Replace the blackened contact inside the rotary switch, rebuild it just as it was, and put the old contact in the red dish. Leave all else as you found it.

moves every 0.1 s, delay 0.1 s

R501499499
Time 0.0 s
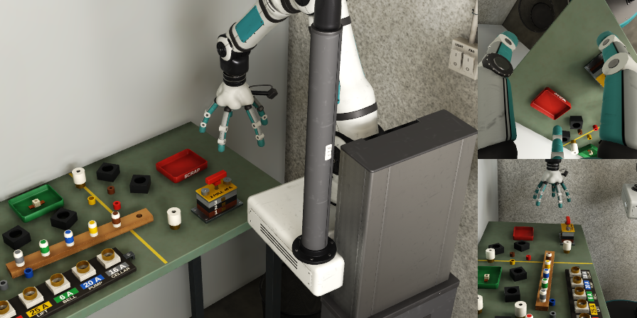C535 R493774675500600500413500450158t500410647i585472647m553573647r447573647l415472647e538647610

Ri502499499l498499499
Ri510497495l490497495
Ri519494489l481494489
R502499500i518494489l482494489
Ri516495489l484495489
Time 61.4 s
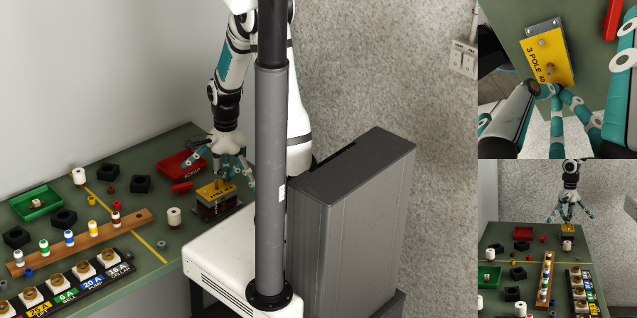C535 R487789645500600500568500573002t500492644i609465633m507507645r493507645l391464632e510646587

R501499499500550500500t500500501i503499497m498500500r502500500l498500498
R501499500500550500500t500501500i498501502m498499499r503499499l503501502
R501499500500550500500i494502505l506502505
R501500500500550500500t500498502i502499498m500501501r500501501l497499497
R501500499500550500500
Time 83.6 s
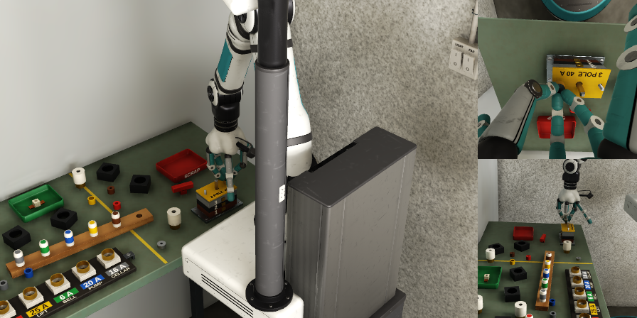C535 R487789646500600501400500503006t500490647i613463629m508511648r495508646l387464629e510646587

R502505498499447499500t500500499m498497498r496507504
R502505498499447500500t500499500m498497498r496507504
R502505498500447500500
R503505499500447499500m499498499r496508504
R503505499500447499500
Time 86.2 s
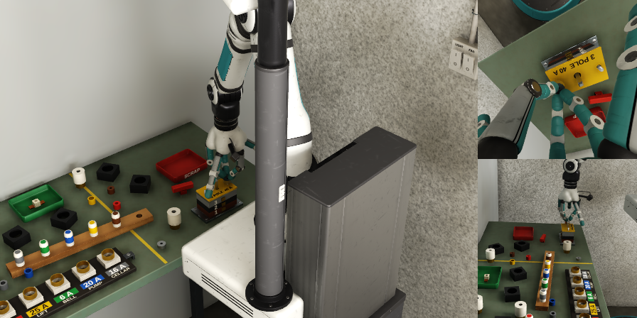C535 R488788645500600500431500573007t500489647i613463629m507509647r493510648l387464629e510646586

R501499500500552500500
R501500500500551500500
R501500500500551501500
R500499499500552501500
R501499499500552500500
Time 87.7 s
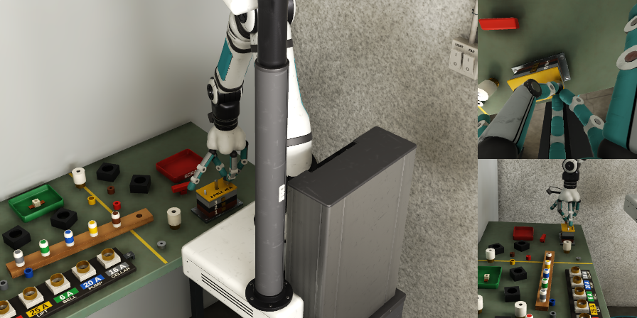C535 R488788645500600500576500435007t500489647i613463629m507509647r493510648l387464629e510646586

R501507500500487500500
R501505499499463500500m499500500r501498499
R501505499499450500500t500498501
R501505498500447500500r502498498
R502505498500447500500
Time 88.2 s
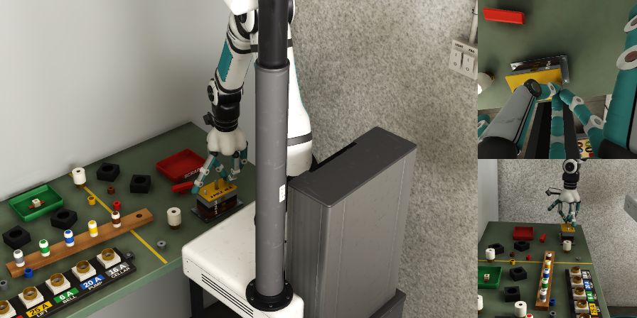C535 R487789645500600500595500469007t500490646i613463629m507509647r492510648l387464629e510646587

R502505498499447499500t500497502r502497498
R502505498499447499500
R502505498500447499500r501498499
R502505498500447500500
R503505498499447499500t500496503r501499500
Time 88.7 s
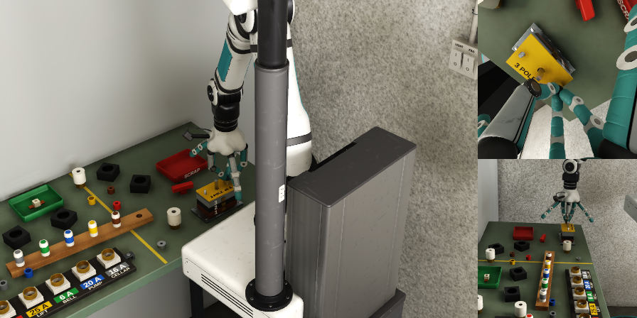C535 R487789645500600501578500563006t500490646i613463629m507509647r493510647l387464629e510646587

R503505499500447499500
R503505499500447499500
R503505499500447499500t500495503
R503505499500447499500
R503505499500447500500t500494502
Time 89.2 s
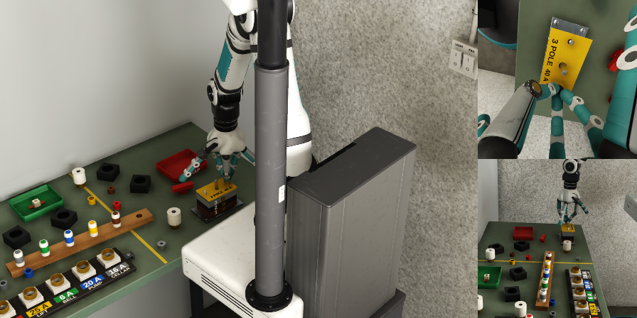C535 R487789645500600500490500600006t500491646i613463629m508509647r493509647l387464629e510646587

R503505500500447500500t500493503r501499499
R502505500500447499500
R502505499500447499500
R502505500500447500500t500493504r501499499
R502505500500447500500m498500499
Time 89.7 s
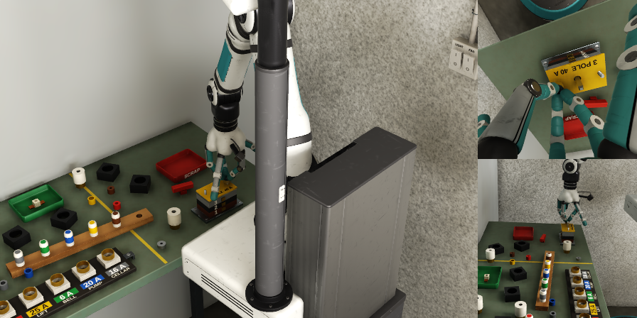C535 R487789645500600500407500537006t500490646i613463629m507509647r493509647l387464629e510646587

R502505500500447500500t500492504r502499499
R502505500500447500500
R502505500500447500500m498499499
R502505500500447500500t500491504
R501505500500447500500t500491505r503498499
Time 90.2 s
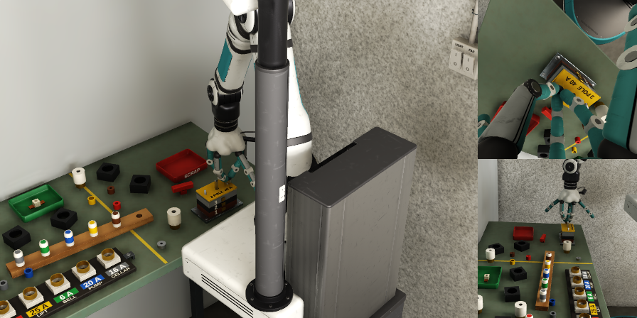C535 R488789645500600500413500451006t500491646i613463629m507510647r492509647l387464629e510646587

R501505500500447500500t500490505
R501505500500447500500m497499499
R501505500500457500500m498499500
R501505500500478500500t500490505m499500500
Rr504499499
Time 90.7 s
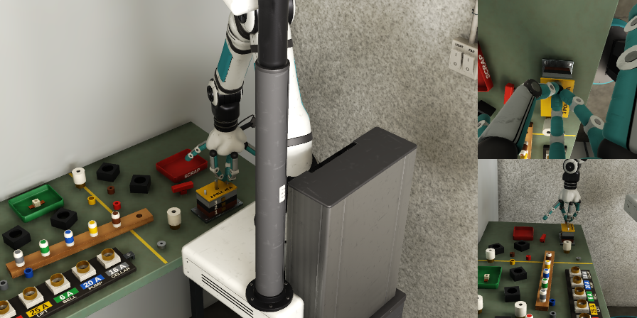C535 R488789645500600501491501400006t500490646i613463629m507509647r492509647l387464629e510646587

hold
R501505500499499500500t500489504r504499498
Rt500489505
Rr504499498
R501503500t500486505m501503500r502502498
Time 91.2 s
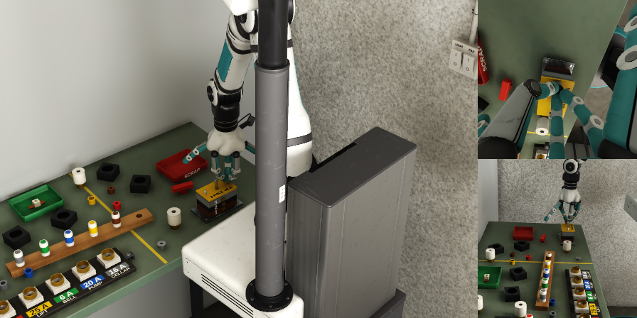C535 R488789645500600501493501400006t500490646i613463629m507509647r493509647l387464629e510646587

R501499500t500482504m504506499r498505499
R501497500500509500500t500477504m505508500r495508500
R501496500500528500500t500495498m505508500r493508501
R501498499500543501500t500503497
R501499500500548501500t500507497
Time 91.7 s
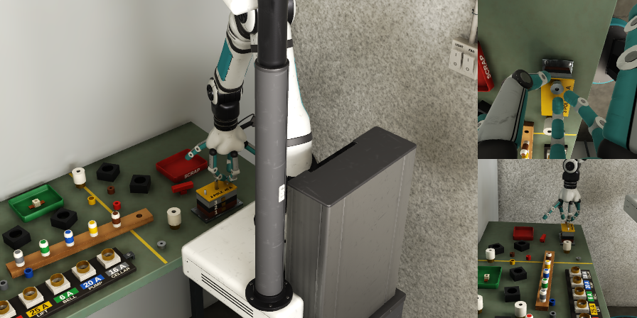C535 R488788645500600500473500404029t500470650i613463629m511516646r490515646l387464629e510646586

R501499500500548500500
R501500499500548500500t500502499
R501500499500549500500
R501499500500549500500
R500499500500548500500
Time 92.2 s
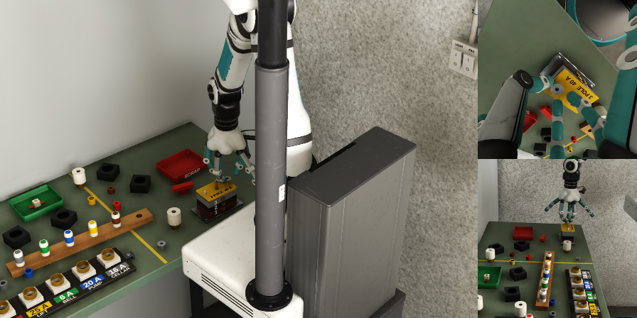C535 R488788645500600500404500473030t500477647i613463629m513519646r487518647l387464629e510645586

R500500499500548500500
R501500499500548500500
R501500500500549501500
R501502500500539501500
R501506499500519500500
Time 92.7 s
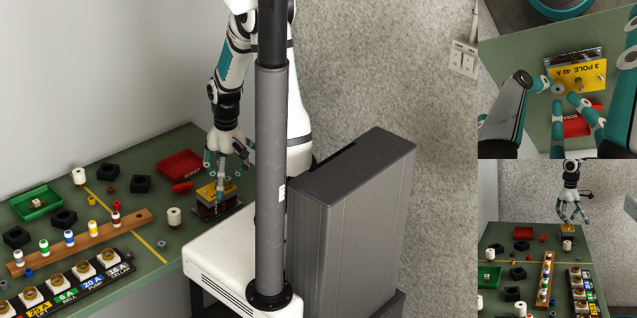C535 R488788645500600500416500554029t500477647i613463629m513518646r487518647l387464629e510645586

R501508499500505500500
R501507500
R501504500
hold
hold
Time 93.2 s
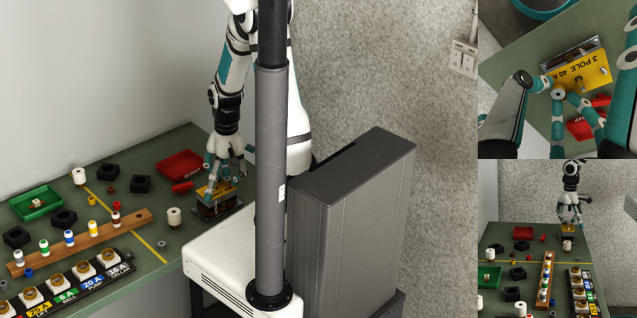C535 R488792645500600500426500567029t500477647i613463629m513518646r487518647l387464629e509647589

Rt500501500m499499500r501499500
R500500499t500505500m497496500r503496500
hold
Rt500505500m497496500r503496500
Rt500505500m497496500r503496500
Rt500505500m497496500r503496500
Rt500503498i499500501m498498498r502497498l501500501
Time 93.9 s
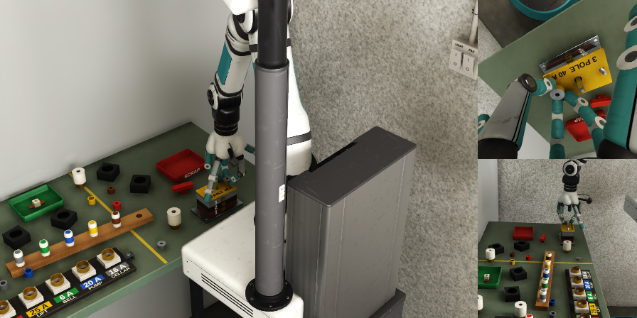C535 R487792645500600500426500567018t500483647i613463629m510514647r490514647l387464629e509647589

Rt500507495i495502504m496494495r505494495l503501503
Rt500512492i494502505m493491493r507491493l506502505
R501498500t500511493i494502505l506502505
R501496500t500511494i494502505r507491494l506502505
R501491500i494502505l506502505
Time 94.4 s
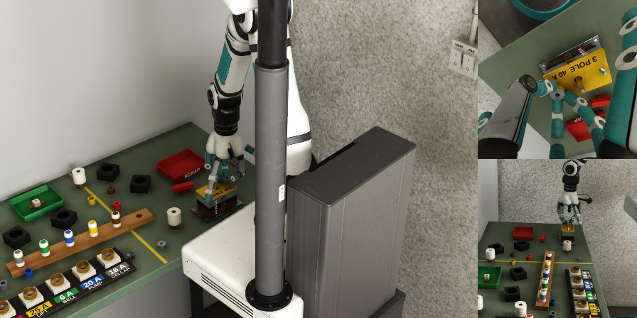C535 R487791645500600500426500567016t500485645i607465634m510513646r490513646l393465634e509647588

R502486500i494502504l506502504
R508489503500499500500i494502504l506502504
R516496508500498500500i494502504l506502504
R525507514500496500500i493502504l507502504
R531518518500495500500i493502504l507502504
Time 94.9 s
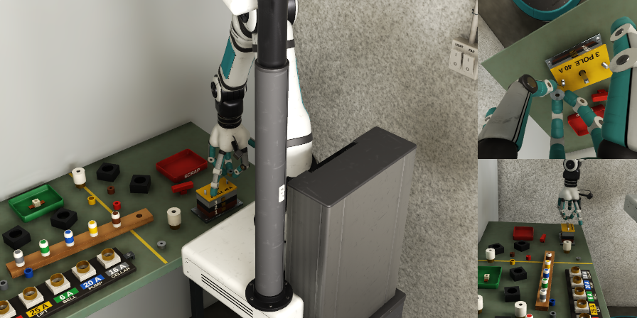C535 R491787647500600500425500566016t500485646i599468640m510513646r490513646l400468639e511645586

R532528518500495500500i493502504l507502504
R529534515500495500500
R519533510i496502502l505502502
R509529504501498499500
R503521501501499499500
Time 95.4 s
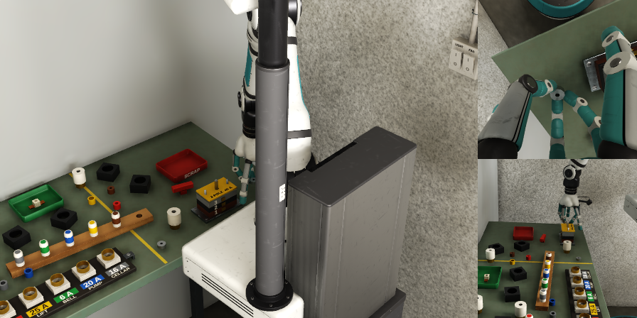C535 R506804656499600500419500559016t500485646i590471645m510513646r490513646l410471645e514655605

R501513499
R500506499
hold
hold
hold
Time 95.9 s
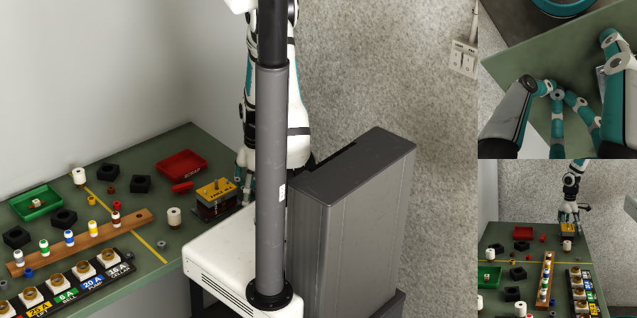C535 R506809656500600500419500559016t500485646i589471645m510513646r490513646l412471645e514657608

hold
hold
R500500498
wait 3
Rt500506497m496496497r505496497
R501501499t500501500m500499500r500499500
Rt500499500m500501500r500501500
Rm501501500r499501500
